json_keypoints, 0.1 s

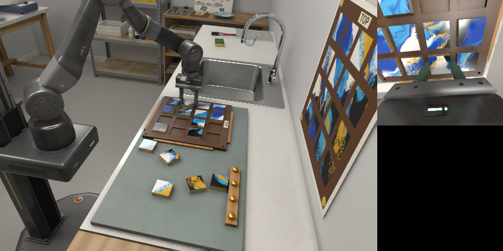R 527 292 49, 0 0 -100, -100 3 0, 51. Base. Camera 676 -714 642, -11 81 -58, 98 17 5
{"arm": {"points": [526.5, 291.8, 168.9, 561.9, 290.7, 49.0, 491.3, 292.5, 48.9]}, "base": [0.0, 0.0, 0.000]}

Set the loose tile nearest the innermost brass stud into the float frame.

{"arm": {"points": [526.8, 292.2, 168.7, 556.5, 290.9, 48.7, 496.8, 292.4, 48.8]}, "base": [-0.1, 0.0, 0.000]}
